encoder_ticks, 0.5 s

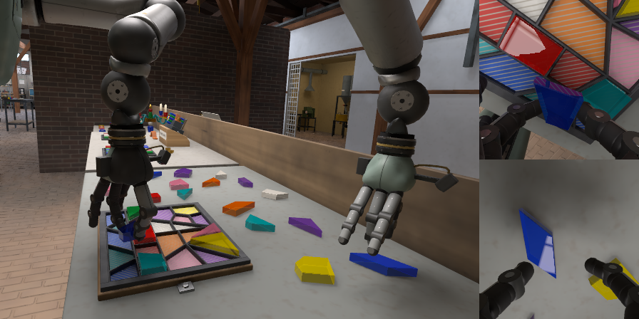R joints 90 26 -115 53 -72 15 -74, 653 -307 75, -4 -1 -100, -97 -23 4, 52, tips 0 -36 145, 23 102 129, 0 34 147, -23 102 129. L joints 91 -7 -112 117 -69 -10 -36, 277 -68 67, 0 -2 -100, 37 -93 2, 30, tips 0 25 145, 23 -78 145, 0 -22 146, -23 -78 144. Torso joints 851. Base. Camera 155 -595 298, 54 82 -19, 84 -54 5
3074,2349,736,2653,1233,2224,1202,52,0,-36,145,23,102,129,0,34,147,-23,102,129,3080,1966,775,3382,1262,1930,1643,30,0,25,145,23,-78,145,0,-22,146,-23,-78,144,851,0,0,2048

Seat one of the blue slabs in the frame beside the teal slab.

3073,2346,735,2650,1234,2224,1202,53,0,-36,145,23,102,129,0,34,147,-23,102,129,3067,1839,777,3285,1266,1946,1523,15,0,16,142,23,-79,145,0,-7,141,-23,-79,145,851,0,0,2048
